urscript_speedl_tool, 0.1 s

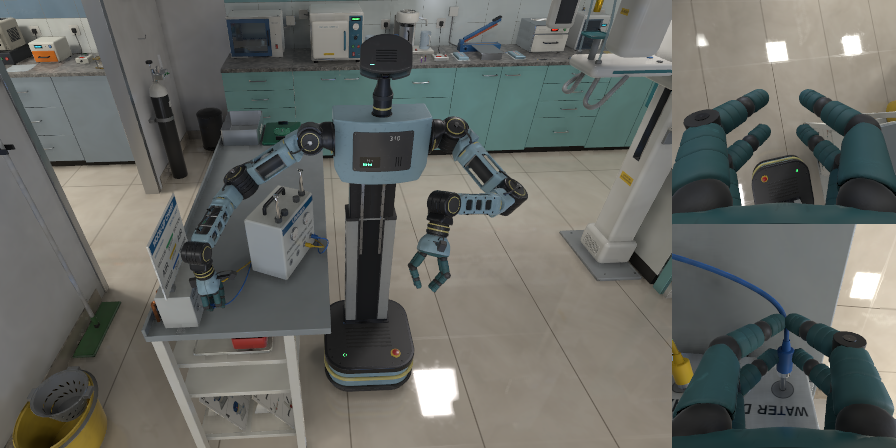R -394 1011 924, 9 100 1, 13 0 -99, 0, tips 18 -6 131, 19 8 131, -19 14 130, -19 -12 130. L 234 798 797, -22 81 -54, -98 -17 13, 25, tips 19 21 131, 19 -21 131, -19 -21 131, -19 20 132. Base. Camera 1928, 0 60 80, 100 1 0

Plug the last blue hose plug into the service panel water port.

speedl(in_tool([-0.030, -0.003, -0.004, 0.00, 0.00, 0.00]), a=5) # right
rq_move(255) # right
set_thumb([0.000, 0.000, 0.000]) # right
set_index([0.000, 0.000, 0.000]) # right
set_middle([0.000, 0.000, 0.000]) # right
set_ring([0.000, 0.000, 0.000]) # right
speedl(in_tool([0.000, 0.000, 0.000, 0.00, 0.00, 0.00]), a=5) # left
rq_move(198) # left
set_thumb([0.000, 0.000, 0.000]) # left
set_index([0.000, 0.000, 0.000]) # left
set_middle([0.000, 0.000, 0.000]) # left
set_ring([0.000, 0.000, 0.000]) # left
set_base([0.000, 0.000, 0.00])
